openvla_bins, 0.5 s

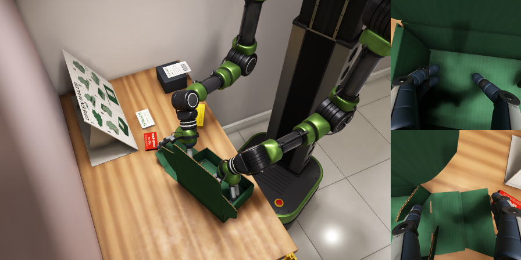R -79 104 1308, -41 73 54, -69 -64 33, 126, tips 0 -74 146, 12 74 147, -12 74 147. L 87 246 1251, -25 84 48, -74 -49 47, 60, tips 0 40 145, 12 -38 147, -12 -38 146. Base. Camera 1158, -1 -62 -79

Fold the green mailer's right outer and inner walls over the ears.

126 145 117 117 117 133 255 128 127 127 128 128 128 128 128 128 128 128 128 128 128 128 120 128 128 128 128 128 128 128 128 128 128 128 128
